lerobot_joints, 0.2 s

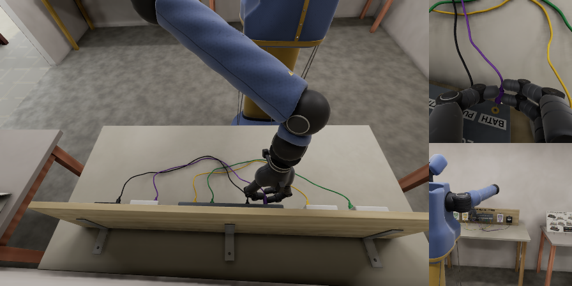R joints 98 19 -111 84 -72 -1 49, 893 -70 921, 15 -7 -99, -27 96 -11, 3, tips 0 -13 159, 15 12 160, -15 12 161. Torso joints 738. Camera 1126 -166 1570, -55 -13 -83, -14 99 -6
{"j1.pos": 97.7, "j2.pos": 19.0, "j3.pos": -111.4, "j4.pos": 84.0, "j5.pos": -71.9, "j6.pos": -0.8, "j7.pos": 49.0, "grip.pos": 2, "thumb_x.pos": 0.0, "thumb_y.pos": -13.4, "thumb_z.pos": 159.3, "index_x.pos": 15.2, "index_y.pos": 12.2, "index_z.pos": 159.6, "middle_x.pos": -15.2, "middle_y.pos": 11.7, "middle_z.pos": 161.4, "t1.pos": 738.1}

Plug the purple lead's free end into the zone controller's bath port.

{"j1.pos": 97.7, "j2.pos": 18.3, "j3.pos": -111.4, "j4.pos": 82.1, "j5.pos": -72.4, "j6.pos": 0.1, "j7.pos": 48.5, "grip.pos": 0, "thumb_x.pos": 0.0, "thumb_y.pos": 3.7, "thumb_z.pos": 148.1, "index_x.pos": 15.2, "index_y.pos": -0.2, "index_z.pos": 152.4, "middle_x.pos": -15.2, "middle_y.pos": -5.8, "middle_z.pos": 151.4, "t1.pos": 738.1}
